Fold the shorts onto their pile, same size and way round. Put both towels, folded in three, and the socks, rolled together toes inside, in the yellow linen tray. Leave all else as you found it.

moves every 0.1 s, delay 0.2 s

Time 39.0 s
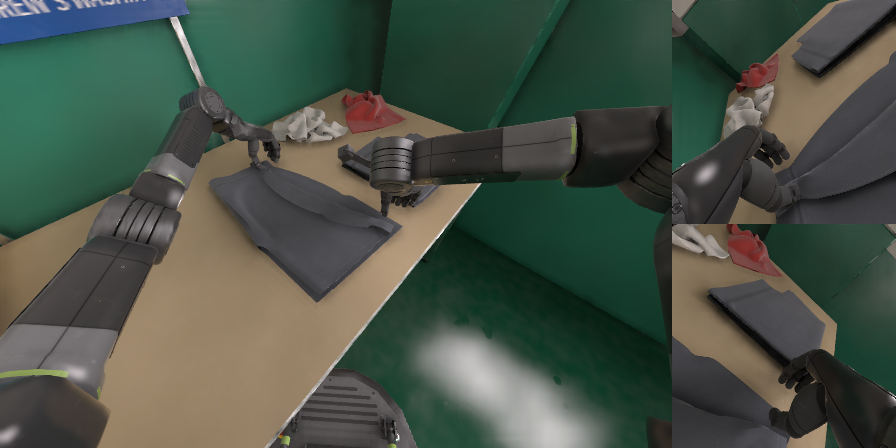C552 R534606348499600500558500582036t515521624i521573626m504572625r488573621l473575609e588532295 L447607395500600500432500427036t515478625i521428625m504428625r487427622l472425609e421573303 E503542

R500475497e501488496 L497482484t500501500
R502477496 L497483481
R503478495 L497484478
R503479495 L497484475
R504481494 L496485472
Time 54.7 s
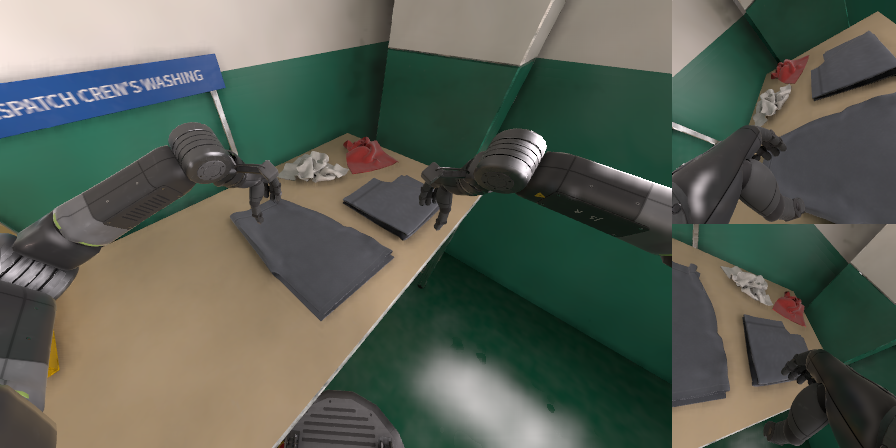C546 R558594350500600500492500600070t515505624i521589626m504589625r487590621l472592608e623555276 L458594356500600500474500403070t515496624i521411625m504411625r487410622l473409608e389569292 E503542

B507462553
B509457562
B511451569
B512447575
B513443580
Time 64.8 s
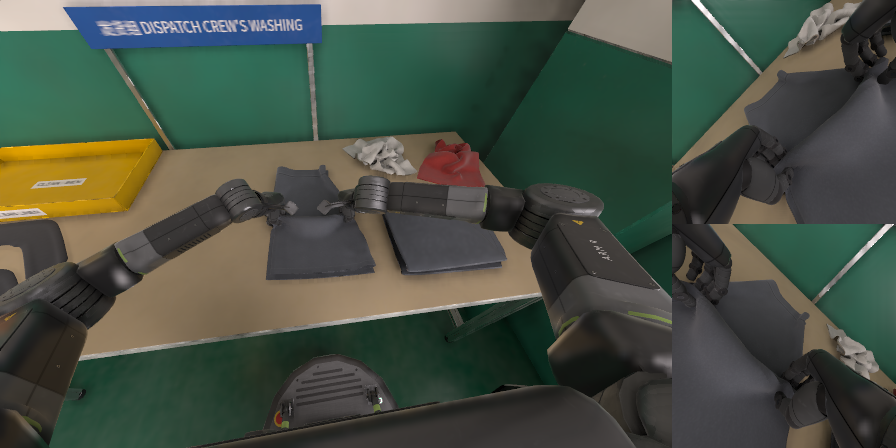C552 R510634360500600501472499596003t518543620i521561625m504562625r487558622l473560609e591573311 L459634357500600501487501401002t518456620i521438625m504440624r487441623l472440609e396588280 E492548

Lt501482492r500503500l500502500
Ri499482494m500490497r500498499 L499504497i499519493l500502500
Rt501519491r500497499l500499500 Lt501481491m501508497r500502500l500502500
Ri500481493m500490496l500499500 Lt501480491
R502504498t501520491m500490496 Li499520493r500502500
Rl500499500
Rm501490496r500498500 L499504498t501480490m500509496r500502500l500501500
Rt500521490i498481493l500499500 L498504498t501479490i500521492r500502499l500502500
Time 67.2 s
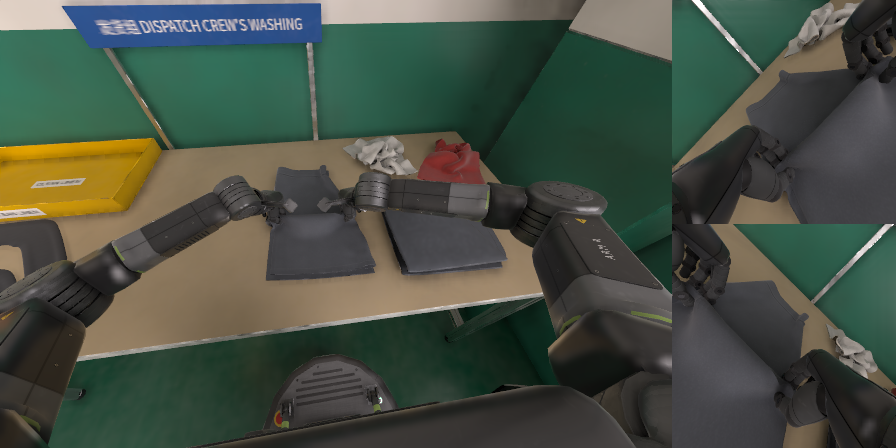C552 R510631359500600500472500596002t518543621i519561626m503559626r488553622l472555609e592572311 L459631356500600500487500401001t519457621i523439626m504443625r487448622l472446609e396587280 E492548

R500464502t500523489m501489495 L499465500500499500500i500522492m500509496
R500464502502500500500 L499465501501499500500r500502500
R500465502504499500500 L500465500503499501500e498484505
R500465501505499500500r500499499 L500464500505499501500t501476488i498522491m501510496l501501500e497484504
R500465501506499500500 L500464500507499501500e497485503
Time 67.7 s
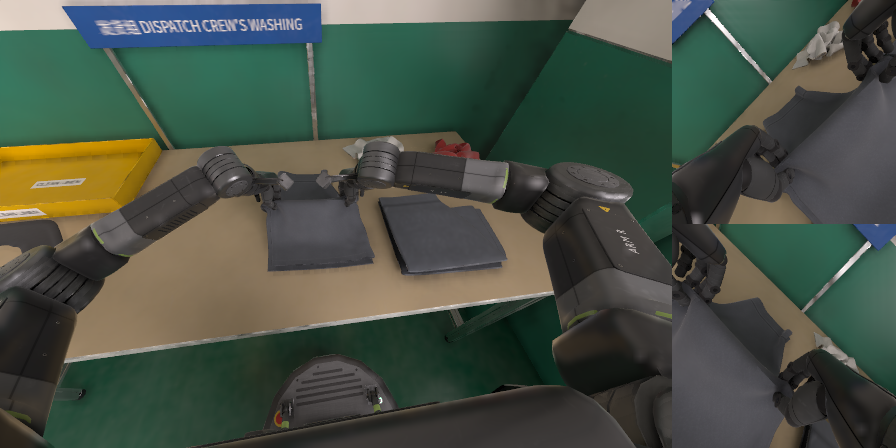C552 R510614361500600501472499596003t519542622i524560626m504559626r488553622l472554609e593563312 L459614357500600500488500401000t518457622i522440627m503444625r488448622l472447609e395580283 E492548

R500465502507499501500 L500465500507499501500
R500464503508499501500r500499500 L500465500507499501500r500501500
R500465502507499501500 L500465500507499501500
R500465502507499501500 L499466500507499501500
R500465503507499501500 L499465501507499501500
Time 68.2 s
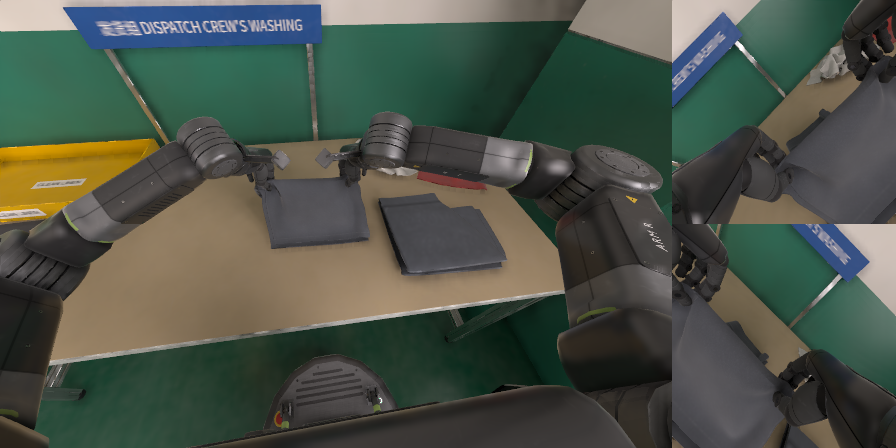C552 R510597362499599512470489595002t520542622i524560626m504560626r487552622l472554609e595557312 L459597358498599511489511401000t518457622i517440626m504445625r487450622l473448609e394573285 E492548

R500465504507499500500 L499465501507499501500
R500465504507499500500 L500465501507499500500t501476488
R500466504507499501500 L500465501507498500500
R500466504508499501500 L500465502507498501500e500484504
R500466504507499501500i496479492 L500466502507499501500
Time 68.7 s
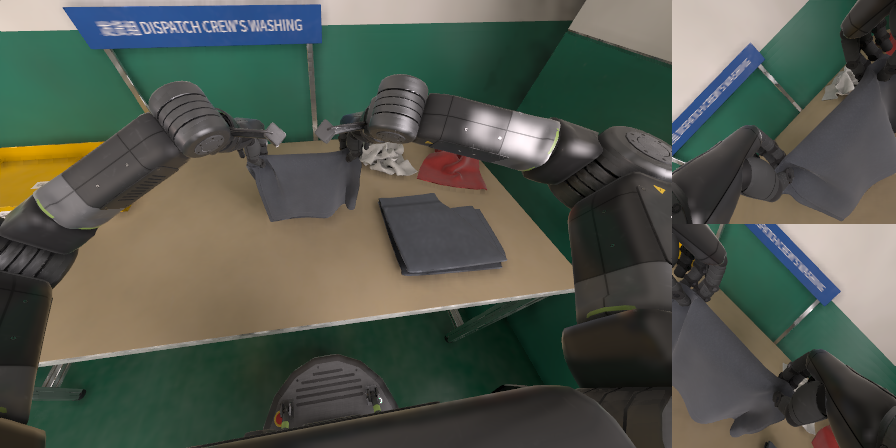C552 R510579365498597524469477592002t520543621i524560626m504560626r487552622l472554609e595550311 L458580359497597523491523403000t518457622i517440626m504445625r487450622l473448609e394567286 E492548

R500470503506499500500 L499470501506499501500t501476488
R499475503505499500500 L499475501506499501500l500501500
R499482502504499500500t500523489m501489495r500499500l500499500 L499481500
R500487501503500501500i499478491 L499488500503500500500i502523491
Lr500501500
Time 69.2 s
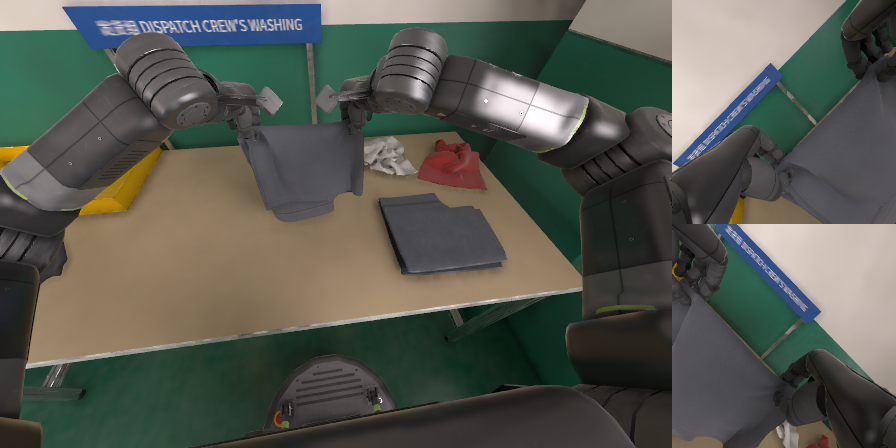C552 R509564368496594534467467588002t519543621i521561627m504559626r487552622l472554609e595544311 L458564361495594534492534406000t518457622i517440626m504445625r487450622l473448609e395560288 E492548

Rm500488495 L500498499m501509496
Lt501476488
Ri500477491
Rt500524488r500499500
Rl500499500
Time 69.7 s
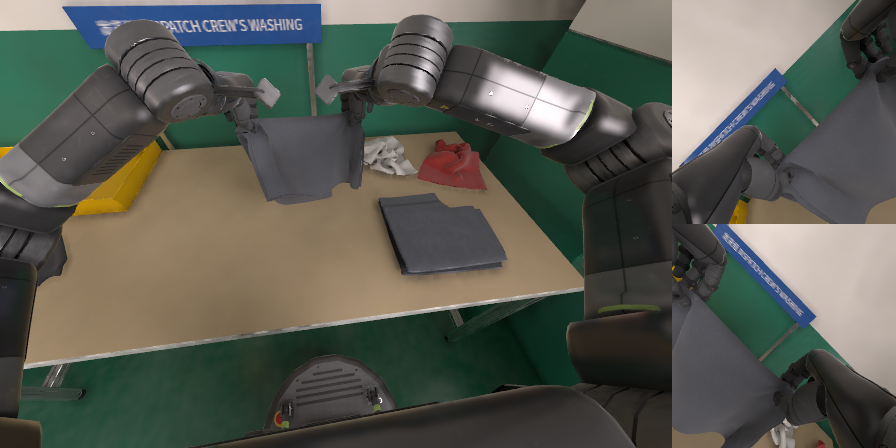C552 R509561368495593536467464587002t519543622i520561627m504558626r487551622l472553609e595543311 L458561361495593537492536407000t518457622i516441626m504446625r487451622l473449609e395559288 E492548

hold
Rt499525488m501488494
hold
hold
R500498499
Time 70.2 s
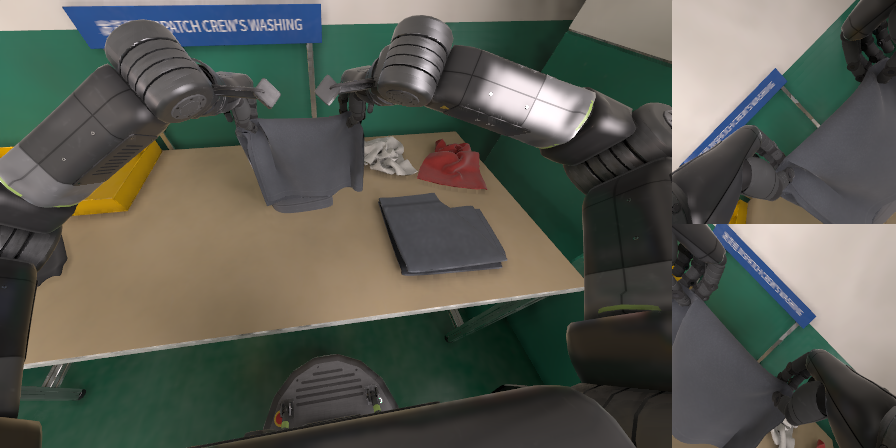C552 R509561368495593536467464587002t521542622i525560627m503559627r487551622l472552609e595543311 L458561361495593536492536407000t518456622i516440626m504446625r487451622l473449609e395559288 E492548

hold
hold
hold
hold
hold
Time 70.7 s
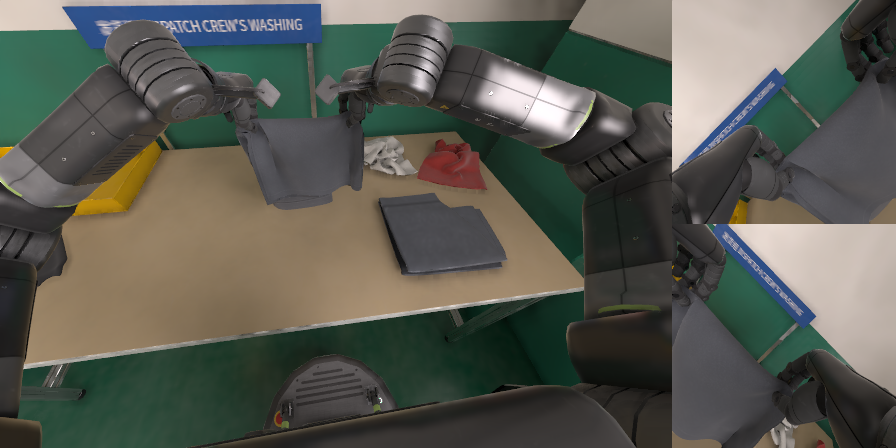C552 R509561368495593536467464587002t521542622i525560627m504559627r487551622l472552609e595543311 L458561361495593536492536407000t518456622i516440626m504446625r487451622l473449609e395559288 E492548

hold
hold
hold
hold
B499498500
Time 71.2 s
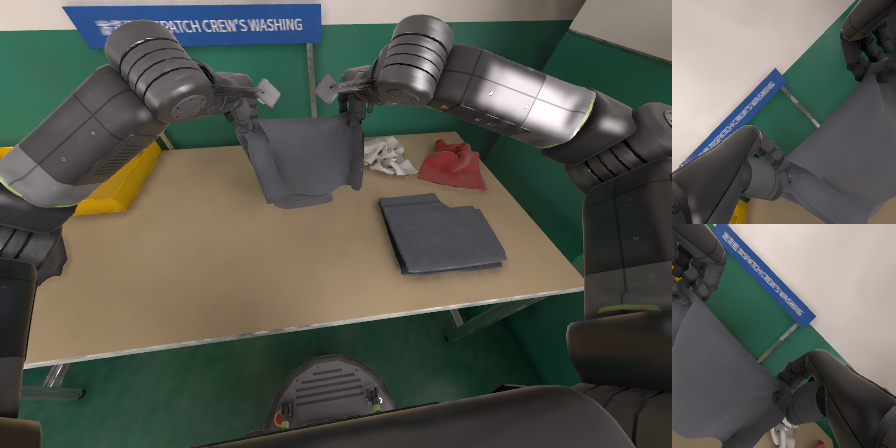C552 R509561368495593536467464587002t521542622i525560627m504559627r487551622l472552609e595543311 L458561361495593536492536407000t518456622i516440626m504446625r487451622l473449609e395559288 E492548

B497492500
B493482500
B488471500
B483461499
B480452499
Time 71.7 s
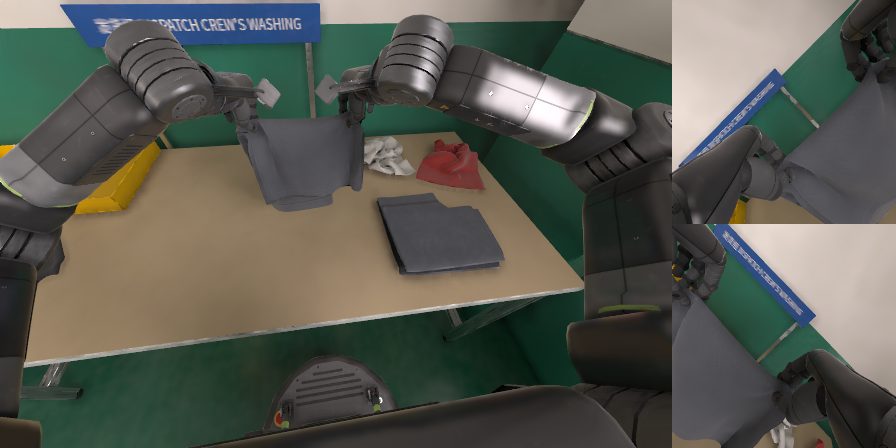C552 R510561368496593536467464587002t521542622i525560627m504559627r487551622l472552609e597543310 L458562361496593536492536407000t518456622i516440626m504446625r487451622l473449609e396559288 E492548

L502498498 B477445499
B475441500
B473437499
L499498499500499500500 B473436499
B473436499
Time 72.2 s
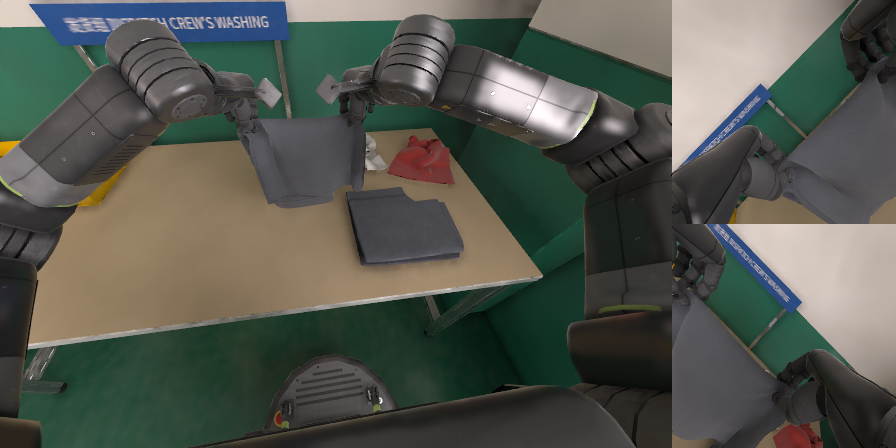C552 R510561368495593536467464587002t521542622i525560627m504559627r487551622l472552609e595543311 L458561361495593537492536407000t518456622i516440626m504446625r487451622l473449609e395559288 E492548

B474438500
B476443500
L499499499 B479450499
B482457499
B486468500
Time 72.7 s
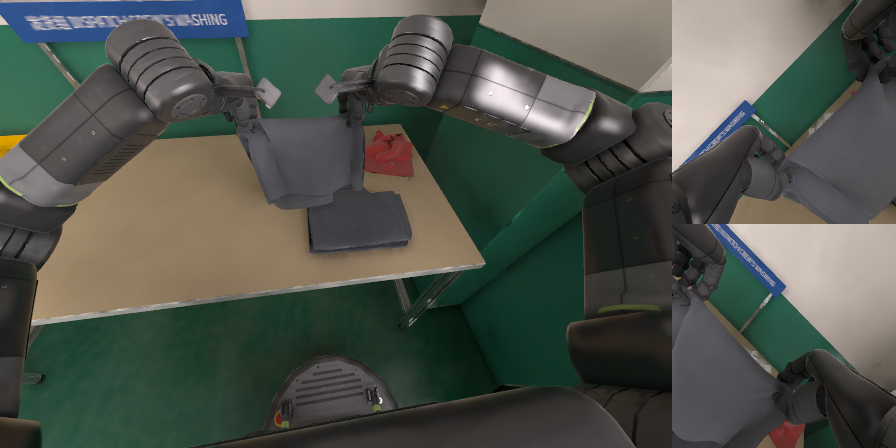C552 R509561368495593536467464587002t521542622i525560627m504559627r487551622l472552609e594543311 L458561361494593536493536407000t518456622i516440626m504446625r487451622l473449609e394559289 E492548

B491478500
B495489500
hold
hold
hold
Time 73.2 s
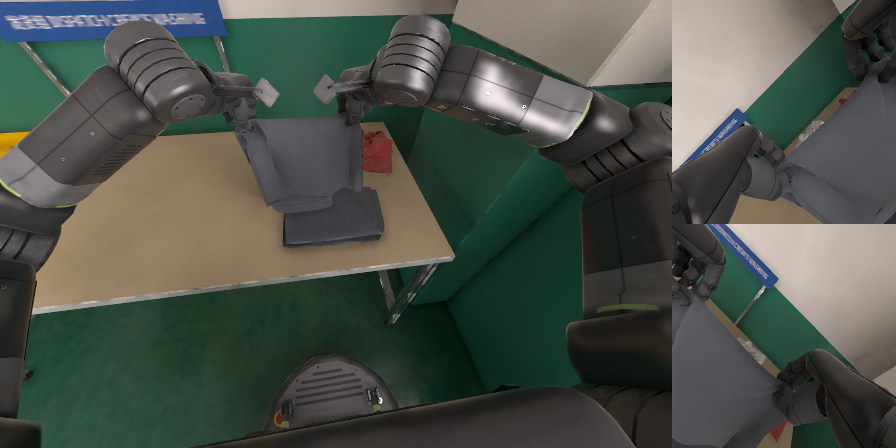C552 R508561369495593536467464587002t521542622i525560627m504559627r487551622l472552609e593543312 L457561361494593536493536407000t518456622i516440626m504446625r487451622l473449609e393559288 E492548

hold
hold
hold
hold
hold
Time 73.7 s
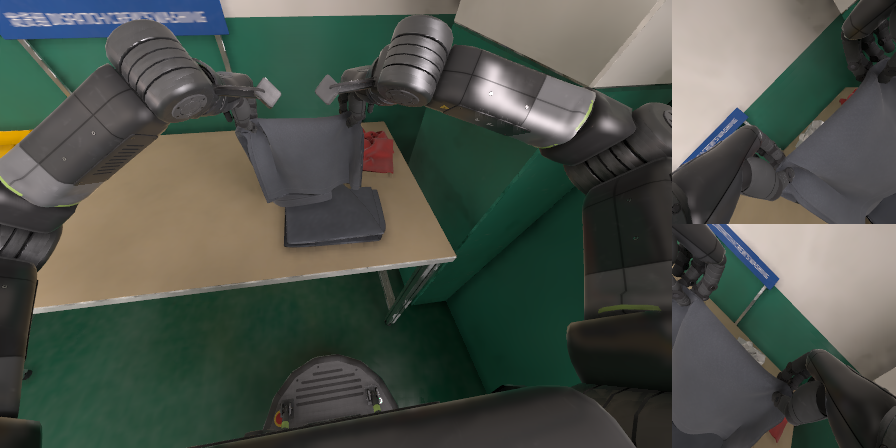C552 R509561368495593536467464587002t521542622i525560627m504559627r487551622l472552609e595543311 L458561361495593536493536407000t518456622i516440626m504446625r487451622l473449609e395559288 E492548

hold
hold
hold
R501498505 L501498505
R502498513 L502498513
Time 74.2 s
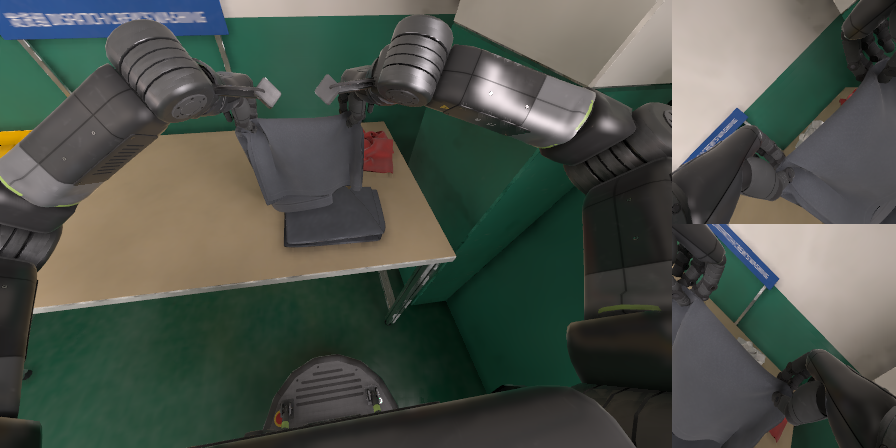C552 R509561368495593536467464587002t521542622i525560627m504559627r487551622l472552609e595543311 L458561361495593536493536407000t518456622i516440626m504446625r487451622l473449609e395559288 E492548

R503499523501500500500r500499500 L503498523501500500500
R504499530 L504498530
R504498533502500500500 L504498533502500500500
R504497533 L504497533
R504497533 L504497533502500500500
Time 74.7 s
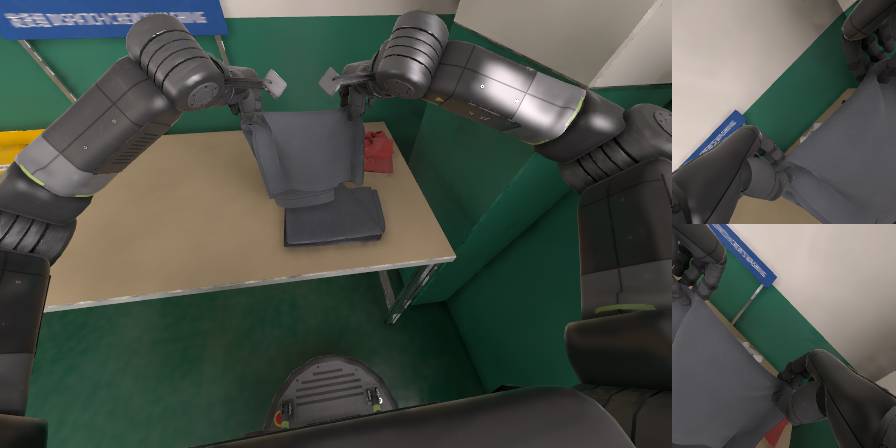C552 R510561377495593537467464587002t521542622i525560627m504559627r487550622l472552609e594544312 L459561370495593537493536407000t518456622i516440626m504446625r487451622l473449609e399559291 E492548

R503497533502499501500 L504496533
R504497533 L504497533502500500500
R504497532502500500500 L504497532503500500500e520492511
R504497533502500500500 L504498532
R503497533 L504497533
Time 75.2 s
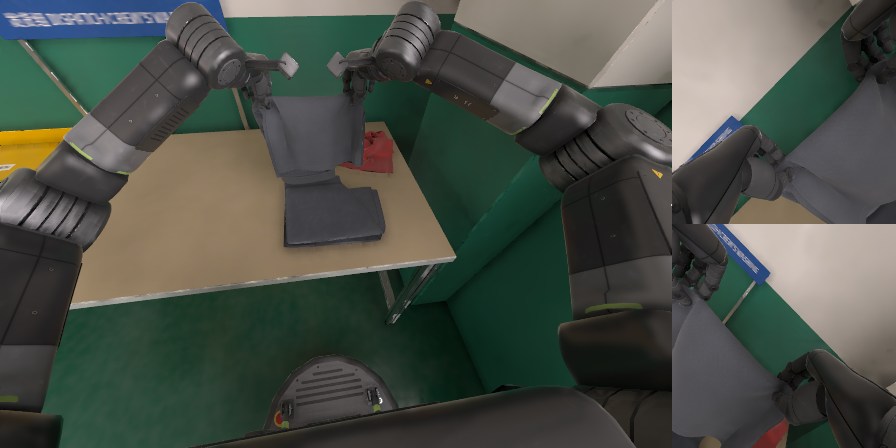C552 R512561393495592538467462586002t521542622i525560627m504559627r487550622l472552609e588545314 L461561386495592538493537408000t518456622i516440626m504446625r487451622l473449609e409558297 E492548

R503498533502500501500 L504497533502500500500
R503498532 L504496532
R503498529502500500500 L504496529502500500500
R503497524 L504496525502500500500
R502497518 L502497519
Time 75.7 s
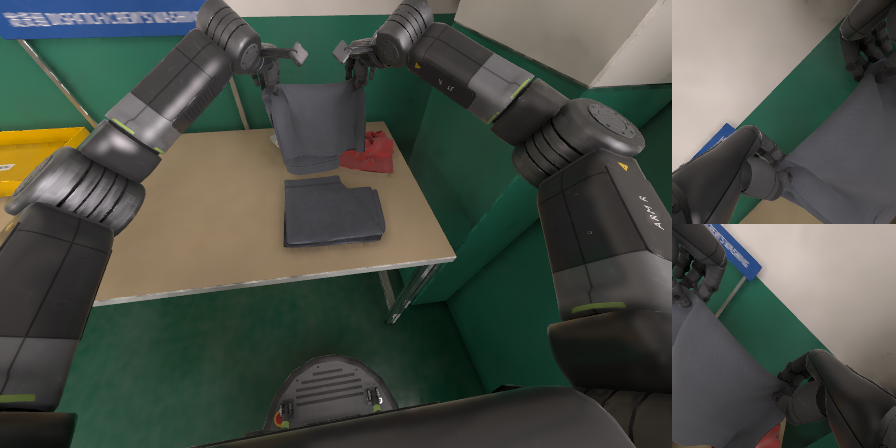C552 R514560412494591540467460586002t521542622i525560627m504559627r487550622l472552609e579545317 L463561405494592540492539408000t518456622i516440626m504446625r487451622l473449609e421553302 E492548

R501497512 L501496513502499500500
R500497506 L500497506
R499498500501500500500
L499498498
R500499498501500500500
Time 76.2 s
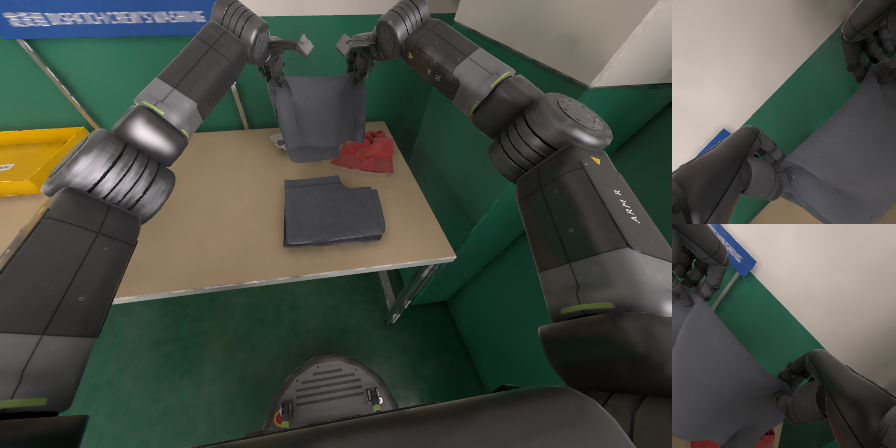C552 R515560422494591541466460585002t521542622i525560627m504559627r487550622l472552609e572544319 L464560414494591541493541409000t518456622i516440626m504446625r487451622l473449609e432549304 E492548

hold
hold
hold
R499498498
R498497498 L499498497
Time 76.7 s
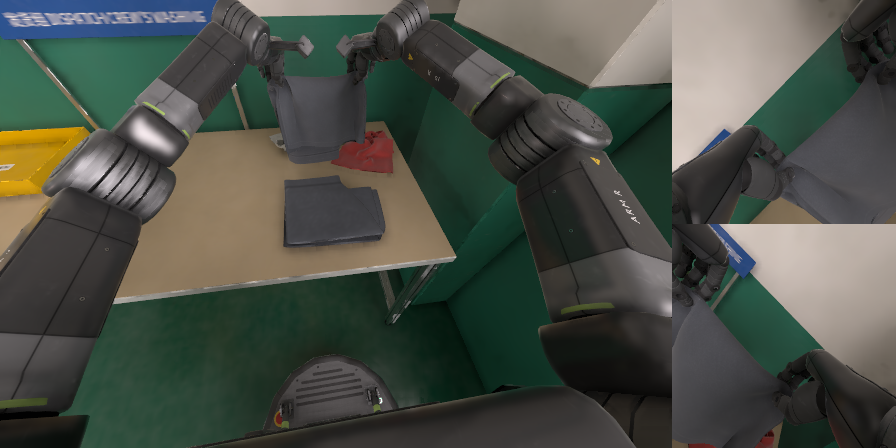C552 R515560422494591542467459585002t521542622i525560627m504559627r487550622l472552609e572544319 L464560414494591542493541409000t518456622i516440626m504446625r487451622l473449609e431550304 E492548

hold
hold
L499498498
hold
hold
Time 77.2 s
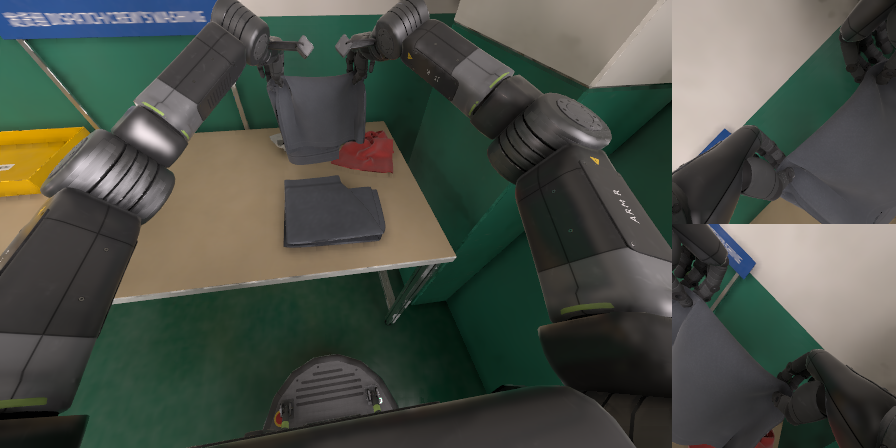C552 R515560422494591542467459585002t521542622i525560627m504559627r487550622l472552609e572544319 L464560414494591542493541409000t518456622i516440626m504446625r487451622l473449609e431550304 E492548

hold
hold
hold
hold
hold
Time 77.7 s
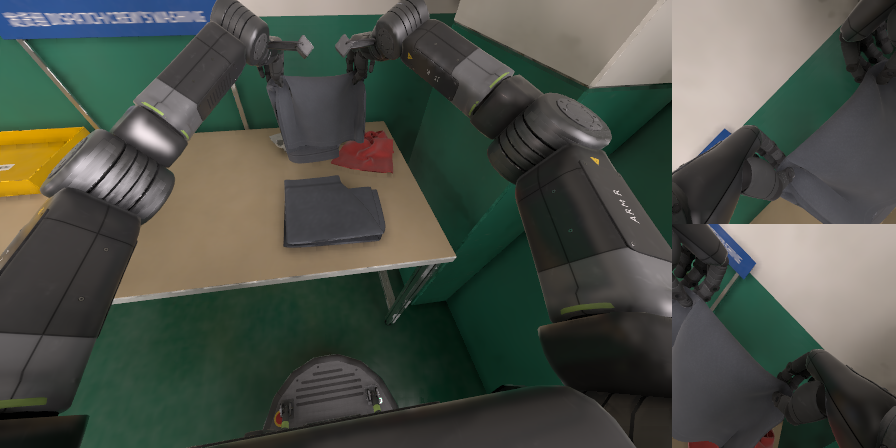C552 R515560422494591542467459585002t521542622i525560627m504559627r487550622l472552609e572544319 L464560414494591542493541409000t518456622i516440626m504446625r487451622l473449609e431550304 E492548

hold
hold
hold
hold
hold
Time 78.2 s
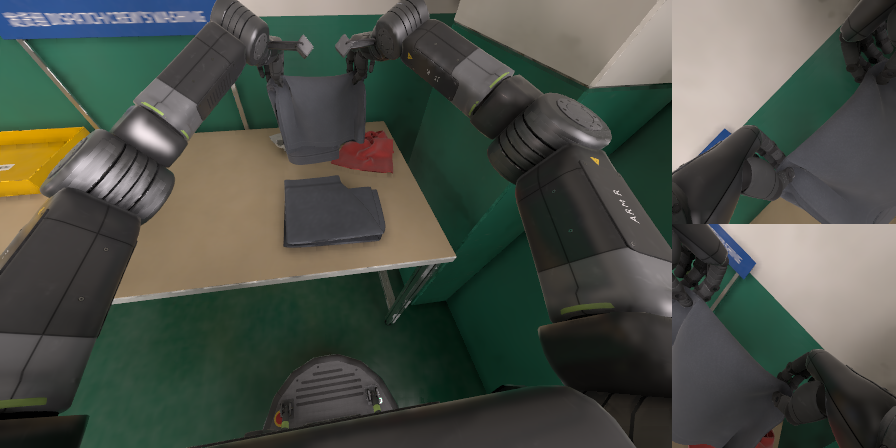C552 R515560422494591542467459585002t521542622i525560627m504559627r487550622l472552609e572544319 L464560414494591542493541409000t518456622i516440626m504446625r487451622l473449609e431550304 E492548

hold
hold
hold
hold
hold
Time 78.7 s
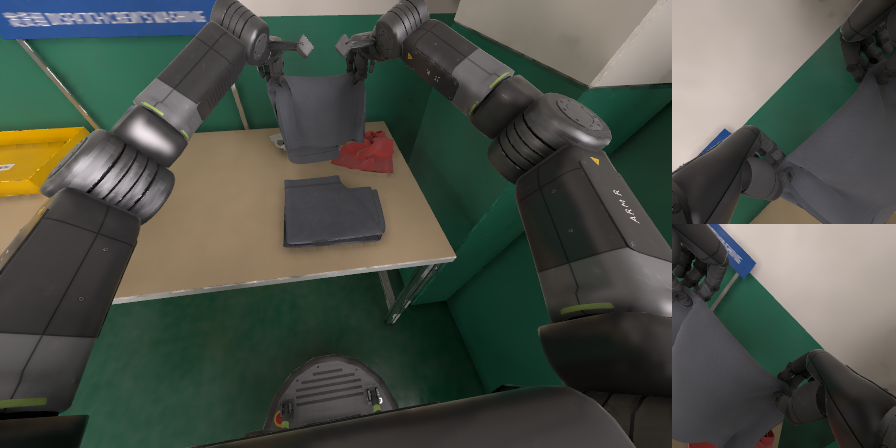C552 R515560422494591542467459585002t521542622i525560627m504559627r487550622l472552609e572544319 L464560414494591542493541409000t518456622i516440626m504446625r487451622l473449609e431550304 E492548

hold
hold
hold
hold
hold
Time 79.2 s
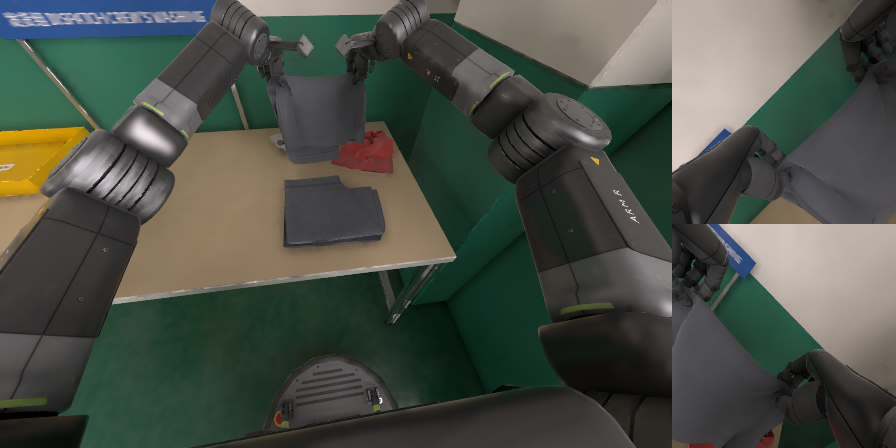C552 R515560422494591542467459585002t521542622i525560627m504559627r487550622l472552609e572544319 L464560414494591542493541409000t518456622i516440626m504446625r487451622l473449609e431550304 E492548

R500502495 L500502495
R501507492 L501507492500501500500
R502513489499500500500 L501513489
R502516486 L501515487499500500500
R502516485499500500500 L501516485
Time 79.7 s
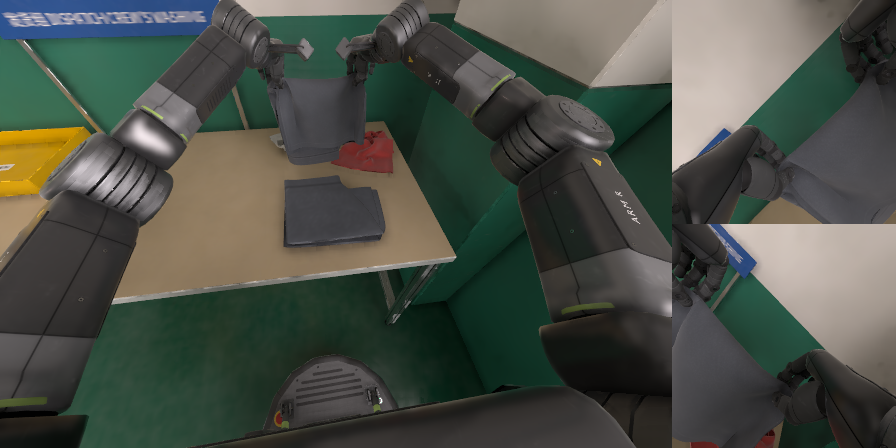C552 R515561421494591542467459585002t521542622i526560627m504559627r487550622l472552609e573545319 L464561413494591542492541409000t518456622i516440626m504446625r487451622l473449609e429551304 E492548

R502516483499500500500 L502516484499500499500e486511496
R502515483498500500500 L502516483
R502515482 L502514482499500500500
R502514482 L502514481498500500500
R502514481498500500500 L502514481
